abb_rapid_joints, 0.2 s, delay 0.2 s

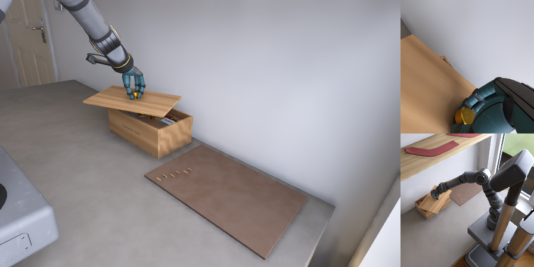R joints 3 32 33 99 -64 25 59, 557 201 185, 5 -1 -100, 97 22 4, 12, tips 12 26 104, 18 52 106, 4 48 104. Torso joints 573. Base. Camera 80 -463 472, 70 55 -46, 65 -76 9
MoveAbsJ [3.3,32.2,33.0,98.9,-63.5,24.8,59.0], vmax, fine, tool0;
g_MoveTo 12.2;
Set_thumb [12.5,25.5,104.5];
Set_index [18.3,52.4,105.6];
Set_middle [4.0,48.4,104.4];
Set_torso [573.0];
Set_base [0.0,0.0,0.0];

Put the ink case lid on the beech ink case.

MoveAbsJ [-8.6,39.4,24.8,85.4,-66.0,39.0,76.7], vmax, fine, tool0;
g_MoveTo 0.0;
Set_thumb [16.5,45.5,97.5];
Set_index [17.0,37.3,99.9];
Set_middle [4.1,44.7,102.7];
Set_base [0.2,-0.3,0.0];
